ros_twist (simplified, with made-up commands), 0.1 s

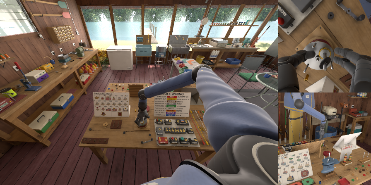R 646 -273 83, 0 0 -100, -40 92 0, 54, tips 0 -39 164, 15 37 166, -15 37 166. Base. Camera 137 -39 936, 72 -28 -63, -37 -93 0

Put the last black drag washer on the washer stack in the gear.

twist: {linear: {x: 0.001, y: 0.000, z: 0.005}, angular: {x: 0.00, y: 0.00, z: 0.00}}
gripper: {position: 0.058}
thumb: {thumb_x: 0.000, thumb_y: 0.000, thumb_z: 0.000}
index: {index_x: 0.000, index_y: 0.000, index_z: 0.000}
middle: {middle_x: 0.000, middle_y: 0.000, middle_z: 0.000}
cmd_vel: {linear: {x: 0.000, y: 0.000}, angular: {z: 0.00}}
